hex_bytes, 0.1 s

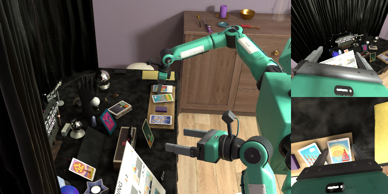R 80 1082 1604, -17 99 2, 9 0 100, 81. L 95 641 693, -87 22 45, 50 28 82, 110. Base. Camera 1857, 0 58 81, 100 0 0

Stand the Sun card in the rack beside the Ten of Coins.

7FF7FE8068008008006C5800800800800800800000800800800
